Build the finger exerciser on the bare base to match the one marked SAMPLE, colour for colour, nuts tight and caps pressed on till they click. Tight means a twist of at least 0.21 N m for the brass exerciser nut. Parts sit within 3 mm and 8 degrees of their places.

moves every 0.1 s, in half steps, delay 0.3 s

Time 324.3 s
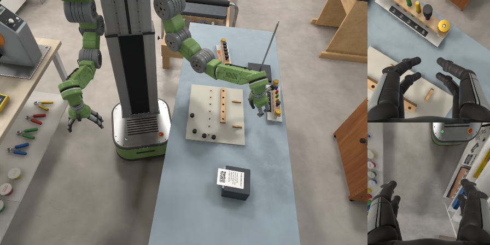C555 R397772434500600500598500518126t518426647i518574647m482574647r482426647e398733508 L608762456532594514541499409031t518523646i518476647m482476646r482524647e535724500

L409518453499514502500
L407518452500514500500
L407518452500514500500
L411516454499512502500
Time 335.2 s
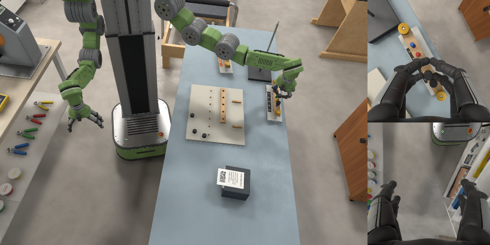C555 R397772434500600500598500518126t518426647i518574647m482574647r482426647e398733508 L645758484521594527577500437000t518508646i518495646m482482646r482516646e563703503

hold
hold
hold
hold
hold
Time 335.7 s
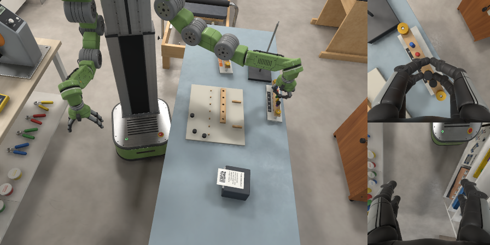C555 R397772434500600500598500518126t518426647i518574647m482574647r482426647e398733508 L645758483522594526577500437000t518508646i518495646m482482646r482516646e563704503

L496496502
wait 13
L495502502
L495506502
L496512502
L497518501
L497518501t500498499
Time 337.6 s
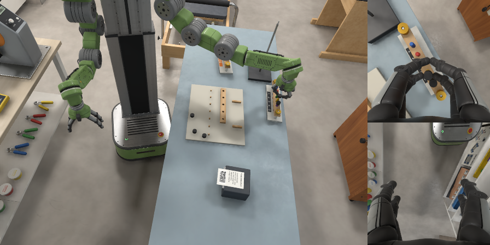C555 R397773434500600500598500518126t518426647i518574647m482574647r482426647e398733508 L644758483522594526577500437000t518508646i518495646m482482646r482516646e563704503

L497516501
L498508503500500500500
hold
hold
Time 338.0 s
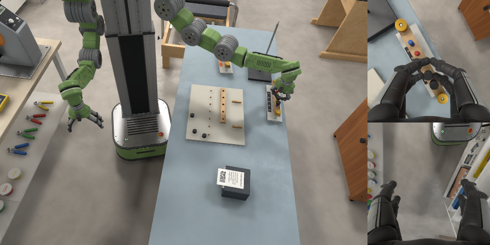C555 R397773434500600500598500518126t518426647i518574647m482574647r482426647e398733508 L644762483522594526577500437000t518508646i518495646m482482646r482516646e563705503

hold
hold
L497498501
Lt500499499i500502499m500504499
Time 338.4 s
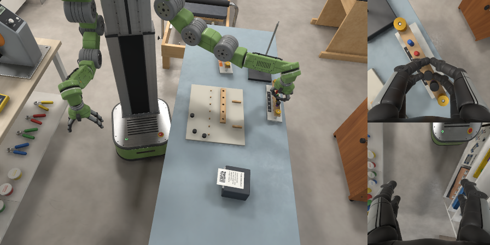C555 R397773434500600500598500518126t518426647i518574647m482574647r482426647e398733508 L645763484522594526577500437000t518509646i518496646m482482646r482516646e563706503

Lt500504500i500495500m500502500r500499499
Lt500511500i500486501m500498500r500503500
Lt500513501i500482501m500497500r500505500
hold
Li500493500
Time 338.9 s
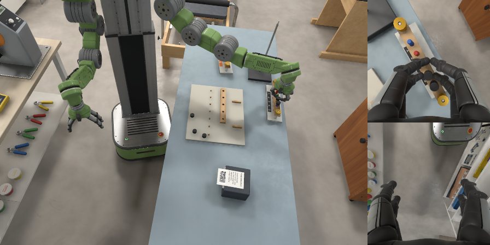C555 R397773434500600500598500518126t518426647i518574647m482574647r482426647e398733508 L644763483522594526577500437005t518513646i518491646m482482646r482517646e563705503

L497494501t500501500
L496486502
L496480502t500497500i500503500m500503500r500497500
L496478502t500496499i500506499m500505499r500495499
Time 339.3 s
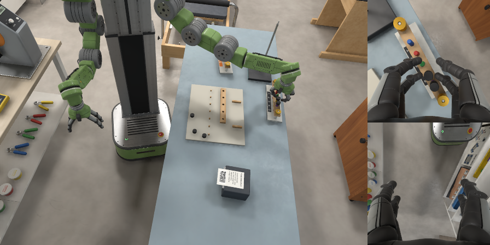C555 R397773434500600500598500518126t518426647i518574647m482574647r482426647e398733508 L645763483521594526577500437028t518522647i518478647m482479646r482521646e563706503

L496482502t500499500i500501500m500500501r500499500
L496490502t500498499i500503499m500502499r500498499
Lt500494498i500509497m500508497r500492497
Lt500497500i500502500m500502500r500498500
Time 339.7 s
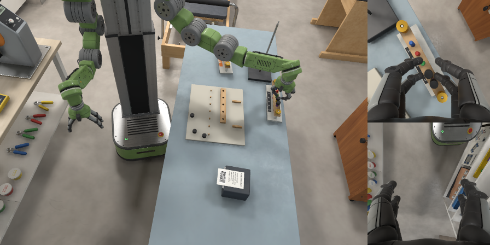C555 R397773434500600500598500518126t518426647i518574647m482574647r482426647e398733508 L644760483522594526577500437021t518519646i518482646m482482646r482518646e562705503

Lt500497501i500503501m500502501r500498501
Lt500499502i500501502m500501502r500500502
Lt500497501i500503501m500503501r500498501
Lt500495500i500505500m500504500r500496500
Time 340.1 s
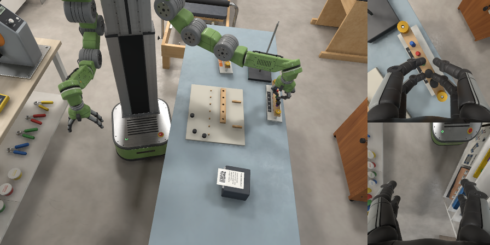C555 R397773434500600500598500518126t518426647i518574647m482574647r482426647e398733508 L644759484522594526577500437014t518516646i518485646m482485646r482515645e563705503

Lt500494500i500505500m500505500r500495500
Lt500495500i500505500m500505500
Lt500495500i500505500m500505500r500496500
Lt500495500i500505500m500505500r500495500
L496504502m500504500
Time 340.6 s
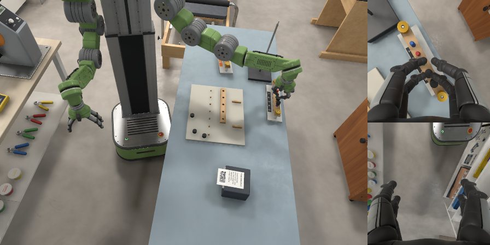C555 R397773434500600500598500518126t518426647i518574647m482574647r482426647e398733508 L644759484522594526577500437005t518511647i518490647m482489646r482512646e563705503

L496514502m500503500r500495500
L497520501t500495498i500508497m500506498r500494498
L496526502r500495498
L496528502
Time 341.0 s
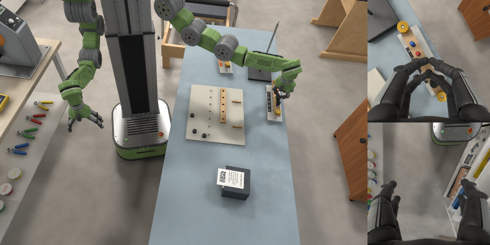C555 R397773434500600500598500518126t518426647i518574647m482574647r482426647e398733508 L644760484522594526577500437000t518506647i518493648m482494647r482508647e562705503

Lt500495498m500506498
Lr500495498
hold
hold
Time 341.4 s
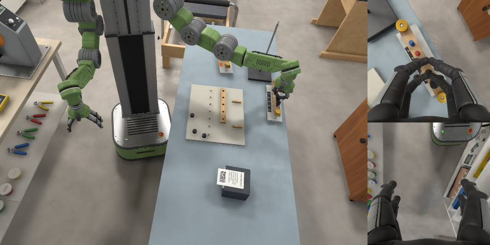C555 R397773434500600500598500518126t518426647i518574647m482574647r482426647e398733508 L644761483523594526577499437000t518506647i518494648m482495646r482507646e563705503

L497510505
L495496504t500496498i500507497m500505499r500495499
L488476498502502501500t500501499i500501498m500499500r500500499
L472460489501506498500t500511499i500490499m500489500r500510500
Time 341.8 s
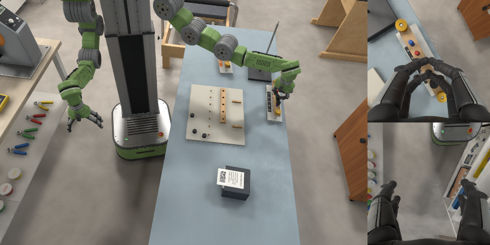C555 R397773434500600500598500518126t518426647i518574647m482574647r482426647e398733508 L644761483522594525577499436000t518506647i518494648m482495646r482507646e563705503

L441472474501514498500t500517499i500483499m500483500r500516500
L413498458502520501500t500516500i500483500m500484500
L403512452502522501500t500509500i500489500
L402516449502522501500
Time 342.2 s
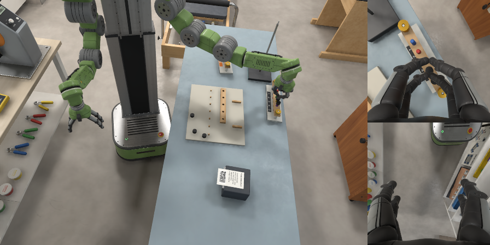C555 R398772434500600500598500518126t518426647i518574647m482574647r482426647e398733508 L641756481523594525575499434005t518511647i518490646m482490646r482511646e557709503

L404518450502524501500i500499500
L404518450501524503500t500499500
L402516449499524502500
L402514449499524502500
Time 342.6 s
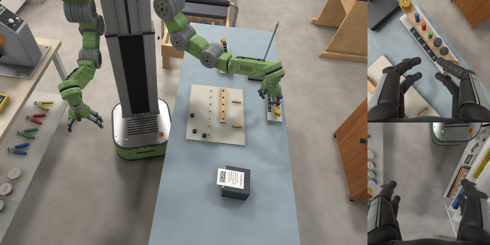C555 R397773434500600500598500518126t518426647i518574647m482574647r482426647e398733508 L623758472527594522565499424031t518524647i518477646m482477646r482523647e546718502

L402516449502522501500
L402516449502522501500
L404516450501524503500
L406516451499524502500
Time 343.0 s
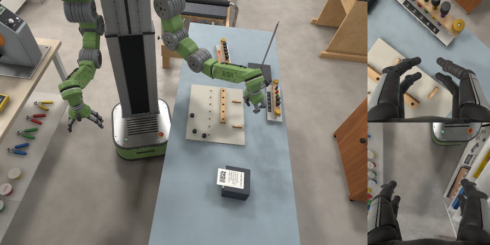C555 R397772434500600500598500518126t518426647i518574647m482574647r482426647e398733508 L600762460531594516548499412030t518523646i518476646m482477646r482523647e529727503

L404516450499524502500
L404516450499524502500
L406516451500524500500
L407516452502522501500
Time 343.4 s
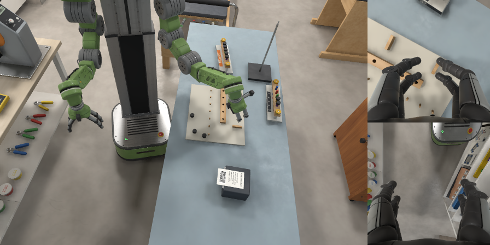C555 R397773434500600500598500518126t518426647i518574647m482574647r482426647e398733508 L582765450533594512534500406030t518523646i518476646m482477646r482523647e520730503

L407514452501522503500
L413516455499522502500
L430512465499518502500
L452508475499512502500
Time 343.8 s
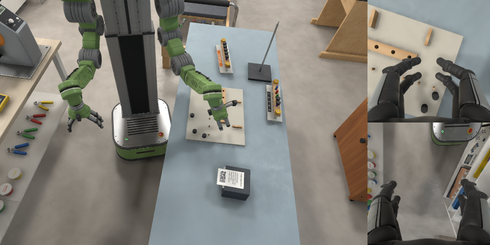C555 R397773434500600500598500518126t518426647i518574647m482574647r482426647e398733508 L560769438534594506515501401030t518523646i518476646m482477646r482523647e509733502

L475504488499506502500
hold
L499498502
hold
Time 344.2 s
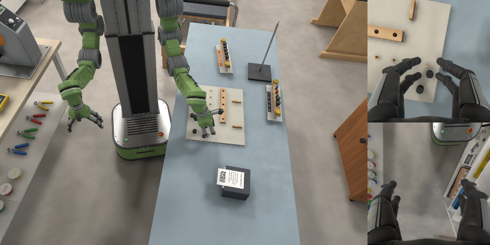C555 R397773434500600500598500518126t518426647i518574647m482574647r482426647e398733508 L546772430534594502503500400030t518523646i518476646m482477646r482523647e505734501

hold
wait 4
L503500502
hold
hold
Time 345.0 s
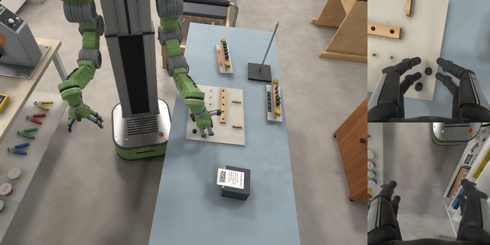C555 R397773434500600500598500518126t518426647i518574647m482574647r482426647e398733508 L546772430534594501503500400030t518523646i518476646m482477646r482523647e505734501

hold
L501516503
L500534504
L500536504
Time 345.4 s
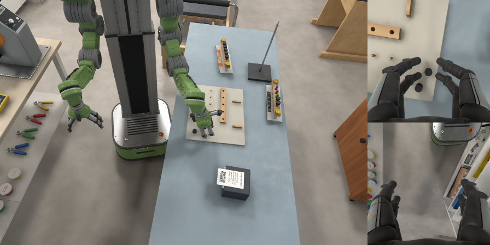C555 R397773434500600500598500518126t518426647i518574647m482574647r482426647e398733508 L546772430534594501503500400030t518523646i518476646m482477646r482523647e505734501

L499526502
L500512500498500499500
hold
hold
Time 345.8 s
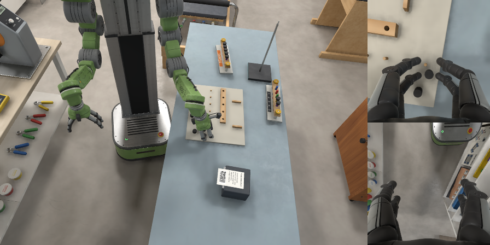C555 R397773434500600500598500518126t518426647i518574647m482574647r482426647e398733508 L546778430534594501503500400030t518523646i518476646m482477646r482523647e505737502

Lt500497500i500502500m500502500r500497500
Lt500495500i500505500m500504500r500495500
hold
Lt500495500i500505500m500504500r500495500
Lt500495500i500505500m500504500r500495500
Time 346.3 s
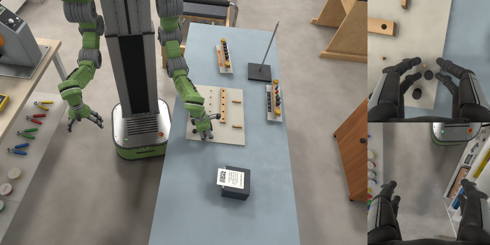C555 R397773434500600500598500518126t518426647i518574647m482574647r482426647e398733508 L546779430534594501503500400028t518521646i518477646m482477646r482522647e505737502

Lt500495500i500505500m500504500r500495500
Lt500495500i500505500m500501500r500499500
Lt500495500i500505500m500499500
Lt500495500i500505500r500500499
